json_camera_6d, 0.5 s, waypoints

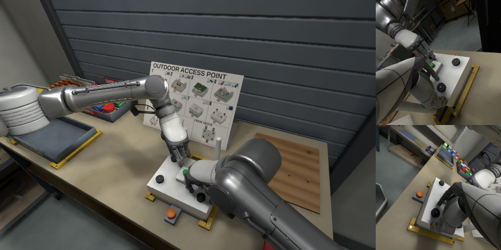R 37 197 514, 6 76 65, -81 -34 47, 32, tips 13 17 134, 16 84 135, 6 47 80, -11 43 71. L -43 109 628, 6 76 64, -52 -53 67, 31, tips 13 -18 134, 16 -84 135, 7 -47 80, -11 -43 71. Base. Camera 573, -6 -76 -64
{"right": {"position": [0.037, 0.197, 0.514], "rotation": [-0.583, 0.556, -0.593, -0.811, -0.344, 0.474], "gripper": 0.032, "thumb": [0.013, 0.017, 0.134], "index": [0.016, 0.084, 0.135], "middle": [0.006, 0.047, 0.080], "ring": [-0.011, 0.043, 0.071]}, "left": {"position": [-0.043, 0.109, 0.628], "rotation": [-0.854, 0.375, -0.362, -0.517, -0.527, 0.674], "gripper": 0.031, "thumb": [0.013, -0.018, 0.134], "index": [0.016, -0.084, 0.135], "middle": [0.007, -0.047, 0.080], "ring": [-0.011, -0.043, 0.071]}, "base": [0.000, 0.000, 0.000]}

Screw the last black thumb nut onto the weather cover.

{"right": {"position": [0.045, 0.166, 0.488], "rotation": [-0.583, 0.556, -0.593, -0.811, -0.345, 0.473], "gripper": 0.031, "thumb": [0.013, 0.018, 0.134], "index": [0.017, 0.084, 0.135], "middle": [0.006, 0.047, 0.080], "ring": [-0.011, 0.043, 0.071]}, "left": {"position": [-0.050, 0.079, 0.602], "rotation": [-0.799, 0.423, -0.428, -0.599, -0.489, 0.634], "gripper": 0.031, "thumb": [0.013, -0.018, 0.134], "index": [0.016, -0.085, 0.135], "middle": [0.007, -0.047, 0.079], "ring": [-0.011, -0.043, 0.071]}, "base": [0.000, 0.000, 0.000]}
